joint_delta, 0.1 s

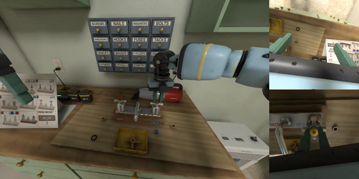R joints 138 11 -113 69 -61 83 40, 573 -62 150, 0 0 -100, 21 -98 0, 21. L joints 23 122 36 115 135 -102 42, 321 345 323, 0 0 -100, 0 100 0, 110. Torso joints 432. Base. Head 7 32. Camera 189 11 453, 84 10 -54, 12 -99 0

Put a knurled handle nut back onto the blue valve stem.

R515495471502525483758479 L499501500500500501500500 B500500500
